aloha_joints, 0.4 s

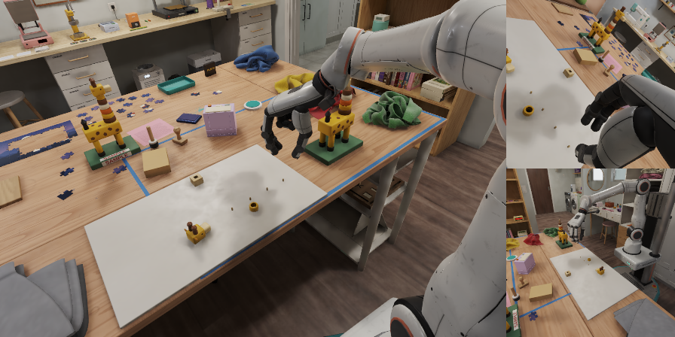R joints 24 -4 113 23 61 -90, 555 -82 138, 3 1 -100, 87 49 3, 34, tips 21 39 177, 34 94 178, 8 94 178, -14 58 94, -30 56 85. Torso joints 286. Base. Camera 36 286 586, 69 -36 -63, -50 -86 -7
[0.418, -0.065, 1.970, 0.403, 1.065, -1.566, 0.25, 0.021, 0.039, 0.177, 0.034, 0.094, 0.178, 0.008, 0.094, 0.178, -0.014, 0.058, 0.094, -0.030, 0.056, 0.085, 0.286, 0.000, 0.000, 0.000]

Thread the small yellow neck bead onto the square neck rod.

[0.263, -0.111, 2.127, 0.501, 0.960, -1.615, 0.25, 0.021, 0.038, 0.177, 0.034, 0.094, 0.178, 0.008, 0.093, 0.178, -0.014, 0.058, 0.094, -0.030, 0.056, 0.085, 0.286, 0.000, 0.000, 0.000]
